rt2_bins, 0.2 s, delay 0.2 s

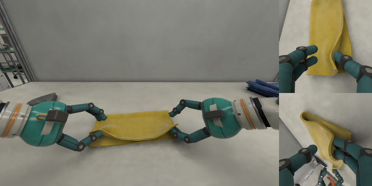R 442 -109 846, 52 61 -59, -74 -1 -67, 29, tips 0 -24 146, 12 22 147, -12 22 147. L 422 121 849, 53 -62 -58, -74 0 -67, 29, tips 0 24 146, 12 -22 147, -12 -22 147. Base. Head 0 25. Camera 200 0 1058, 91 0 -42, 0 -100 0

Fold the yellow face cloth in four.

0 122 116 131 128 128 128 192 128 128 128 128 129 128 128 128 128 122 139 131 128 128 128 192 128 129 128 128 127 128 128 128 128 128 128 128 128 128
